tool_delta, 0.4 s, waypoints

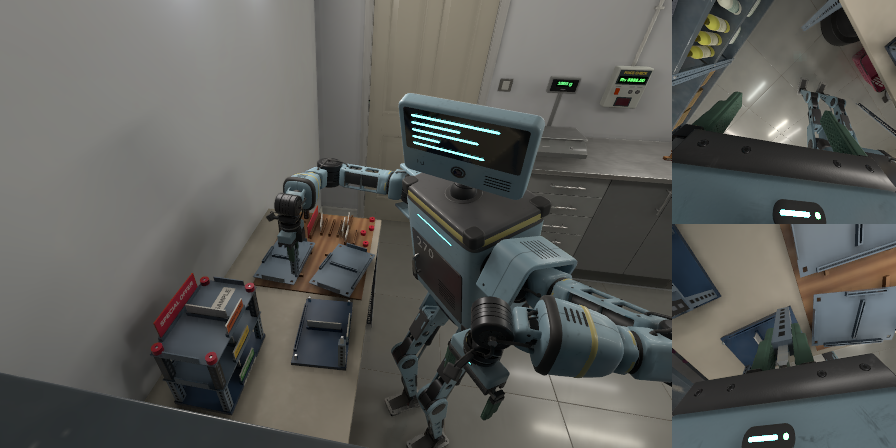R -152 797 943, 1 100 0, 32 0 95, 21. L 276 715 410, 0 100 0, -37 0 93, 110. Base. Camera 1032, 0 58 82, 100 0 0

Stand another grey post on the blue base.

R445367504500500487479 L500500500500500500500
